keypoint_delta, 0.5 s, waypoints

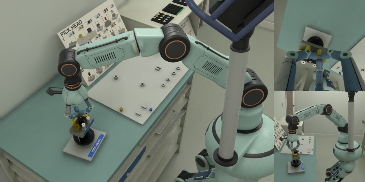R -220 875 756, 0 100 -3, 52 2 85, 7, tips 0 -12 132, 10 6 131, -10 6 132. Base. Camera 1041, 1 70 71, 100 -1 0

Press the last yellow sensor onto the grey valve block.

R499496500506501506498500494t500510494i487493490m513492490 B500500500
